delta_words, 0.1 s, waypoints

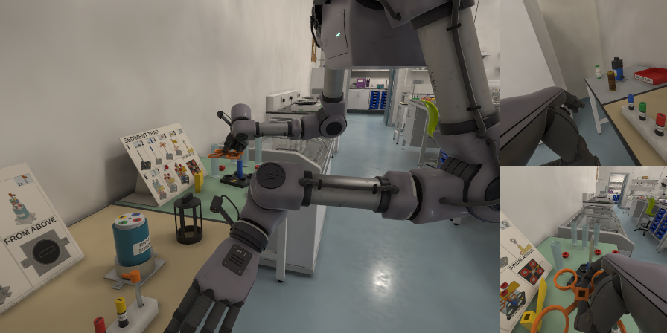R -98 301 1192, -50 85 15, 42 9 90, 9, tips 14 29 108, 22 60 110, 5 45 63, -12 42 56, -28 40 52. L -90 353 357, -45 89 -9, 22 21 95, 96, tips 15 12 123, 26 -105 124, 5 -106 125, -16 -106 122, -40 -102 103. Base. Camera 1284, 0 29 96, 100 0 0

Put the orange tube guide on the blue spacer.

R right 13 up 34 away 41 cw 5 close 9t502509497i499491495m500500500r500500500l500500500 L right 0 tipaway 0 B500500500
